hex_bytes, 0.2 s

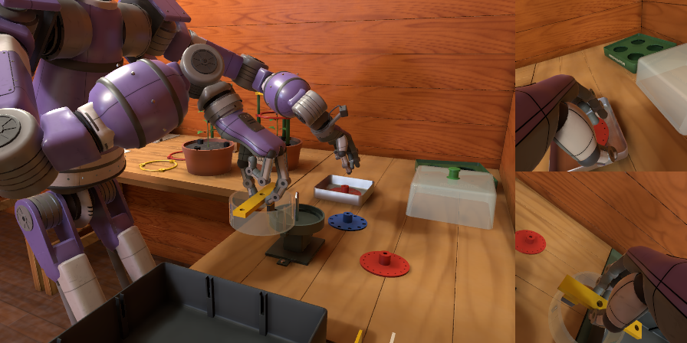R 6 230 612, 0 100 0, 89 0 -45, 17, tips 15 31 124, 24 62 125, 6 63 125, -10 43 56. L 260 318 1053, 35 92 -17, -47 2 -88, 41, tips 15 -19 124, 23 -75 125, 6 -75 125, -10 -40 66. Base. Camera 434, 0 30 95, 100 1 0

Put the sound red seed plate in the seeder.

800800800800800800FAD8008008008008008008008008008008008008D098984E73981A99F90C800800800800800800800800800800800800800800800
